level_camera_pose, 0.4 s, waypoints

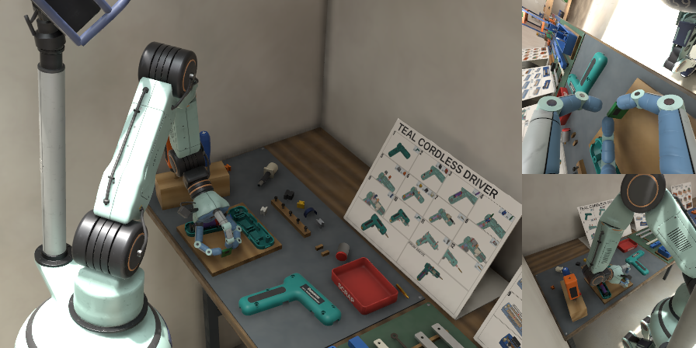R -80 1211 1328, 42 57 -71, -28 82 49, 26, tips 0 -19 131, 20 9 132, -19 9 132. Base. Camera 1263, 0 59 80, 100 0 0
R480803582542557429472582549026t500500500i500500500m500500500 B500500500

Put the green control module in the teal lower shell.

R479803583548535419483594530011i496500498m504499498
